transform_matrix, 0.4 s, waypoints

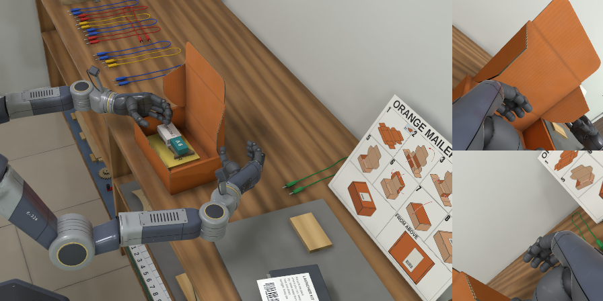R 691 -164 957, 16 99 0, 99 -16 0, 52, tips 15 14 124, 21 81 125, 4 81 126, -12 81 122, -28 82 110. L 559 59 928, 20 -98 -6, -98 -20 -6, 52, tips 15 -13 124, 21 -80 125, 4 -80 125, -12 -81 121, -28 -83 110. Base. Camera 165 -1164 1925, 34 68 -65, 91 -41 4
right matrix: -0.005 0.987 0.160 0.691 -0.002 -0.160 0.987 -0.164 1.000 0.004 0.002 0.957; gripper: 0.052; thumb: 0.015 0.014 0.124; index: 0.021 0.081 0.125; middle: 0.004 0.081 0.126; ring: -0.012 0.081 0.122; little: -0.028 0.082 0.110
left matrix: -0.044 -0.978 0.204 0.559 -0.071 -0.200 -0.977 0.059 0.996 -0.058 -0.061 0.928; gripper: 0.052; thumb: 0.015 -0.013 0.124; index: 0.021 -0.080 0.125; middle: 0.004 -0.080 0.125; ring: -0.012 -0.081 0.121; little: -0.028 -0.083 0.110
base: 0.000 0.000 0.000

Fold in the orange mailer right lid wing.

right matrix: -0.004 0.991 0.135 0.692 -0.003 -0.135 0.991 -0.142 1.000 0.004 0.003 0.956; index: 0.021 0.080 0.125; middle: 0.004 0.080 0.126; ring: -0.013 0.081 0.122; little: -0.028 0.083 0.110
left matrix: -0.001 -0.979 0.206 0.558 0.032 -0.205 -0.978 0.057 1.000 0.005 0.031 0.913; middle: 0.004 -0.081 0.125; little: -0.033 -0.082 0.110
